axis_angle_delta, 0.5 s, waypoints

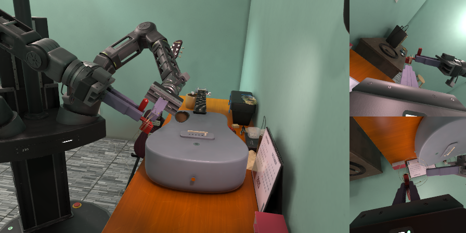R 569 139 1036, 59 64 -49, -73 69 3, 13. L 523 215 1004, 67 -73 -13, -59 -64 49, 0. Camera 1132 -165 1265, -75 56 -34, 58 81 4

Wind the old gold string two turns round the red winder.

right position: 0.1 0.0 0.0; rotation: -0.76 -0.53 0.37 0.5; gripper: 0.0
left position: -0.5 0.7 0.2; gripper: 0.0
